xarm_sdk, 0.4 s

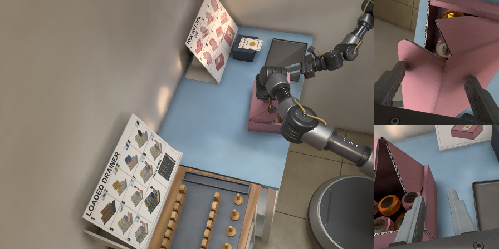R 528 -328 958, 91 18 -38, 17 -98 -6, 30. L 550 -101 1021, -17 -35 -92, 98 3 -19, 78. Base. Camera 440 916 2382, 27 -49 -83, -94 -30 -13
right.set_servo_cartesian([527.7, -327.6, 958.5, -170.7, -67.2, 1.4])
right.set_gripper_position(233)
left.set_servo_cartesian([550.0, -101.4, 1021.1, -168.3, 20.1, 95.7])
left.set_gripper_position(606)
base.move(0.0, 0.0, 0.0)

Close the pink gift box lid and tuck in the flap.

right.set_servo_cartesian([555.9, -409.3, 952.4, -132.4, -56.7, -36.5])
left.set_servo_cartesian([537.8, -107.4, 992.5, -188.9, 20.4, 95.5])
left.set_gripper_position(482)
